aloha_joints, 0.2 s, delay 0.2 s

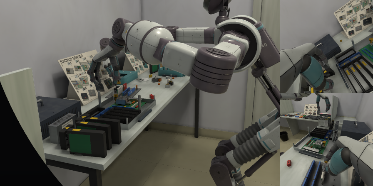R joints 123 23 -97 58 140 -86 -52, 792 -33 900, -49 -1 -87, -4 100 1, 0, tips 21 47 153, 24 72 154, 9 56 79. L joints 144 94 -96 127 77 -71 35, 591 459 1016, 1 0 -100, -100 1 -1, 63, tips 22 -17 153, 30 -99 154, 6 -100 154. Torso joints 337. Base. Camera -33 1528 1325, 38 -88 -29, -92 -39 -4
[2.509, 1.632, -1.677, 2.208, 1.341, -1.237, 0.607, 0.53, 0.022, -0.017, 0.153, 0.030, -0.099, 0.154, 0.006, -0.100, 0.154, 2.142, 0.402, -1.696, 1.012, 2.443, -1.497, -0.916, 0.00, 0.021, 0.047, 0.153, 0.024, 0.072, 0.154, 0.009, 0.056, 0.079, 0.337, 0.000, 0.000, 0.000]

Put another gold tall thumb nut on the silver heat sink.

[2.510, 1.633, -1.677, 2.210, 1.341, -1.238, 0.608, 0.53, 0.021, -0.017, 0.153, 0.031, -0.099, 0.154, 0.006, -0.100, 0.154, 2.173, 0.435, -1.694, 1.072, 2.420, -1.466, -0.856, 0.00, 0.024, 0.059, 0.149, 0.026, 0.059, 0.150, 0.009, 0.055, 0.080, 0.337, 0.000, 0.000, 0.000]
